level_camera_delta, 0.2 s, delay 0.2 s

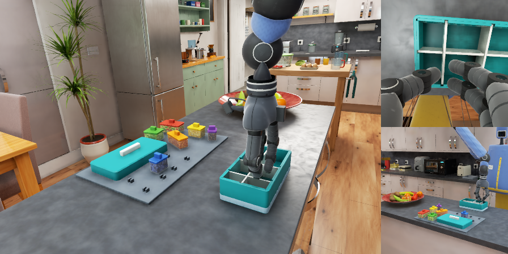R 145 297 520, 3 100 5, 54 -5 84, 10, tips 0 -17 176, 15 15 178, -15 15 178. Base. Camera 387, -2 34 94, 100 6 0

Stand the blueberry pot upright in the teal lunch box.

R499471498500500500501t500500500m500501500 B500500500
